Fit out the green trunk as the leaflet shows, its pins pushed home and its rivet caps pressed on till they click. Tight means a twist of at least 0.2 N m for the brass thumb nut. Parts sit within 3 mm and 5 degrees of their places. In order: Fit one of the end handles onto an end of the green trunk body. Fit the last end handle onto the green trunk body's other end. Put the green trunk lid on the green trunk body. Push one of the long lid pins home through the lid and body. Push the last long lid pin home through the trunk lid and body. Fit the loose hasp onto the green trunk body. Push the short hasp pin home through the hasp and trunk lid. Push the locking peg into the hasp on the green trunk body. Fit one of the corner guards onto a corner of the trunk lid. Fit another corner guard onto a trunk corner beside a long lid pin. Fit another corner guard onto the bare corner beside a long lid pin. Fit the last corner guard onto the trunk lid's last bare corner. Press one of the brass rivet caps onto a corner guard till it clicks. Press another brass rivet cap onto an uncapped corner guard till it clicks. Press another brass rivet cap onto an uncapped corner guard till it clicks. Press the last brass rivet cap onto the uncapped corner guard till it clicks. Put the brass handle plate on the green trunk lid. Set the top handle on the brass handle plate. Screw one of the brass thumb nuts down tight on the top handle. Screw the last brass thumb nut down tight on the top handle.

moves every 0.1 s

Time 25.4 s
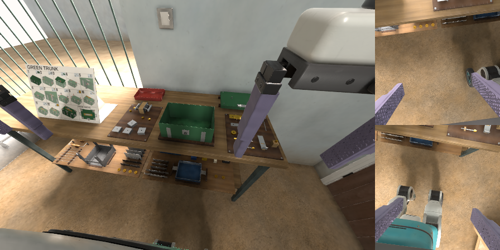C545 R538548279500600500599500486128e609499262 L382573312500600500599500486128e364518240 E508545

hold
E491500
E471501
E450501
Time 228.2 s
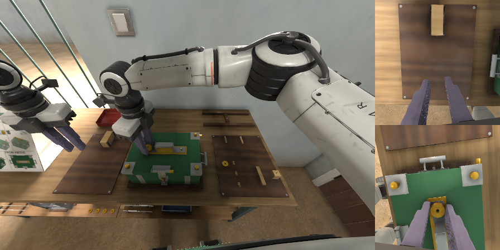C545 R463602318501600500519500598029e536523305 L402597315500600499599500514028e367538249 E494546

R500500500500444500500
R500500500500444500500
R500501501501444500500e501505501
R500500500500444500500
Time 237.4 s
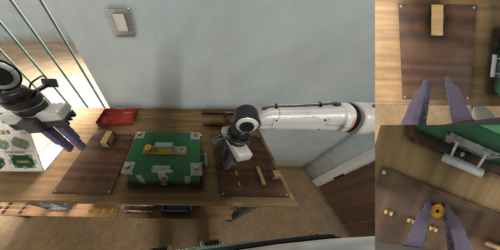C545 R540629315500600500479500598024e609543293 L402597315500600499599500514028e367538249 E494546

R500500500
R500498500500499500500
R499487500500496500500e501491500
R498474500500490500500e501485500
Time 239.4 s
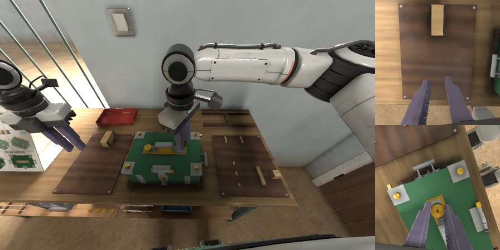C545 R496594316500600500448500414024e570528309 L402597315500600499599500514028e368538249 E494546

hold
hold
R500501501
R499503501
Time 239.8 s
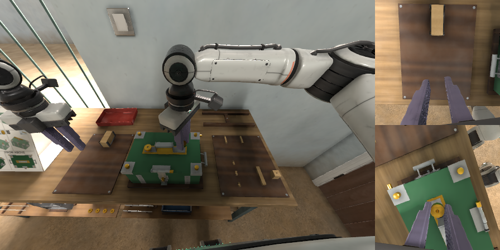C545 R496594316500600500448500415024e571528309 L402597315500600499599500514028e367538249 E494546

R499505501
R498505501
R498504501
R498504501
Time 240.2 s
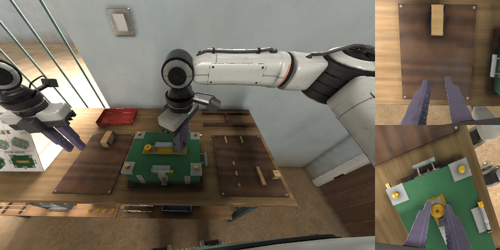C545 R495596317500600500448500415024e570529309 L402597315500600499599500514028e367538249 E494546

R499505501499500500500
R499505501
R499505500
R499505500
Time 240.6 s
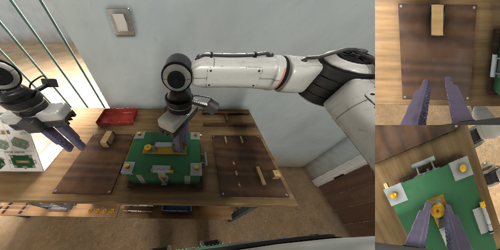C545 R495599317500600499448499415024e569530309 L402597315500600499599500514028e367538249 E494546

R500505500
R500505500
R500506500
R500506500
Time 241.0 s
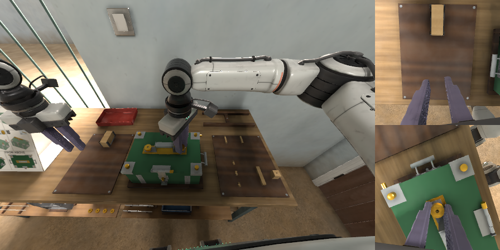C545 R494601317500600500448500415023e569532309 L402597315500600499599500514028e367538249 E494546

R501504500
hold
hold
R500503500500523500500e499498500
R500503500500547500500
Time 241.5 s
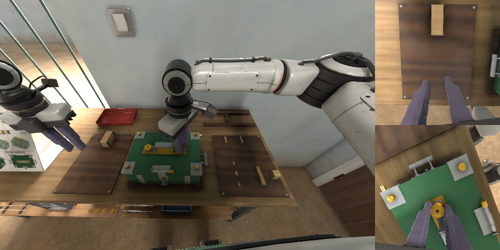C545 R494601317500600500437500422023e569531310 L402597315500600499599500514028e367538249 E494546

R500503500500556500500e499497500
R500503501500557500500
R500502501500557500500e501495499
R500502501500557500500
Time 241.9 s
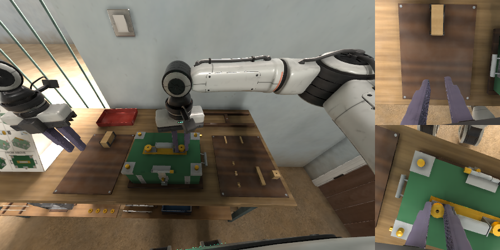C545 R494601317500600500400500495023e569530309 L402597315500600499599500514028e367538249 E494546

R500502501500557500500
R501502501500557500500e499497500
R501503501500557500500
R501503501500558500500e500493499
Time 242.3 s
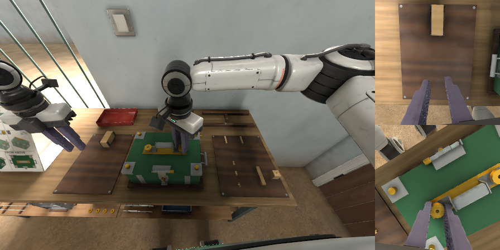C545 R494601317500600500430500571023e569529309 L402597315500600500599500514028e367538249 E494546

R501502501500558500500
R501502501500557500500
R501502501500557501500e501495499
R501502501500557501500
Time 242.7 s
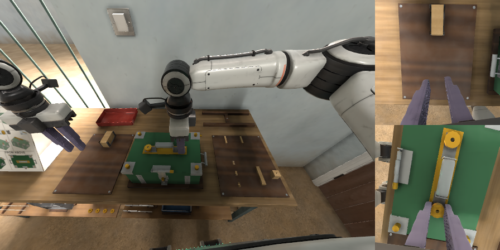C545 R494601317500600500508500600023e569525309 L402597315500600499599500514028e367538249 E494546

R501502501500557500500
R501502501500557500500e498494499
R501502501500558500500
R501502500500558500500
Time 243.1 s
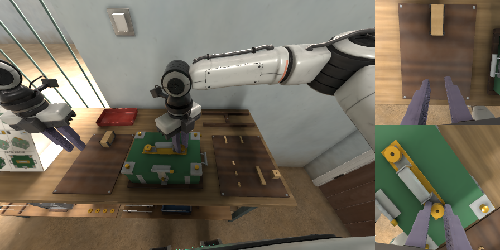C545 R494601317500600501580500560023e568523308 L402597315500600499599500514028e367538249 E494546

R501502500499557500500e498494499
R501502500499557500500
R501502500500557500500e499492498
R501502500500557500500
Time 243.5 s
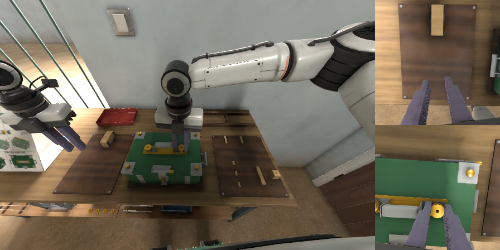C545 R494601317500600500598500479023e567520308 L402597315500600499599500514028e367538249 E494546

R501502500500557500500e498492498
R501502500500558500500
R501502500500558500500e498492498
R501503500500553500510
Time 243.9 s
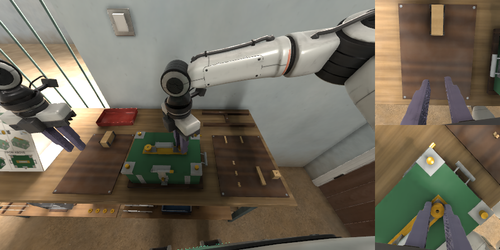C545 R494601317501600500549500413023e566517307 L402597315500600499599500514028e367538249 E494546

R501503500500533500506
R500503500500513500500
hold
R500501501
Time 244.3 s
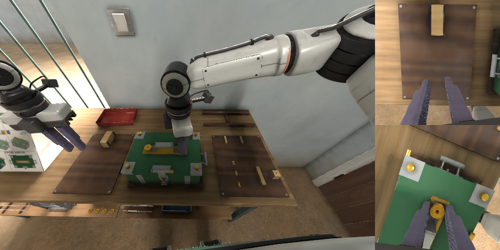C545 R494602317501600500520499402029e566516307 L402597315500600499599500514028e367538249 E494546

hold
R500499500500496501500
R500499500500476500500e502500500
R500499500500455500500
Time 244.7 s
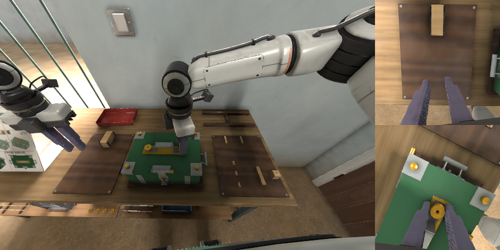C545 R495602317500600500535500406029e566516307 L402597315500600499599500514028e367538249 E494546

R499499500500446500500
R500500500500444500500e502508502
R500500500500444500500
R500500499500444500500
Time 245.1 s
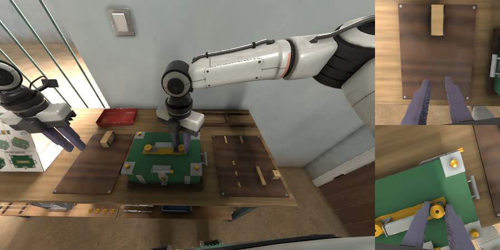C545 R494602317500600500593500463029e567520308 L402597315500600499599500514028e367538249 E494546

R500500500500444500500e502505501
R500500500500444500500
R500500500501444500500
R500500500501444500500
